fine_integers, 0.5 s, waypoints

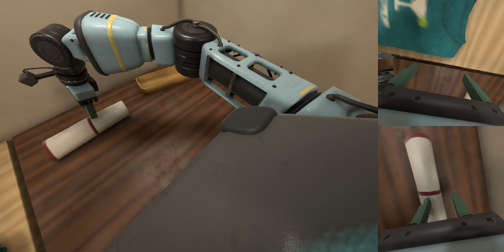R 661 -35 900, 17 21 -96, 98 -1 18, 50. L 432 255 965, 0 0 -100, 100 0 0, 110. Base. Camera 190 -53 1220, 42 -43 -80, -72 -69 0
66091,-3543,89968,-21703,-21945,-4293,5034,43193,25495,96511,22229,22199,62,10967,0,0,0

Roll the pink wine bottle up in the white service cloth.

70782,-3557,90897,-21966,-22242,-5152,5054,43293,25479,96526,22225,22198,54,10967,-11,-6,3
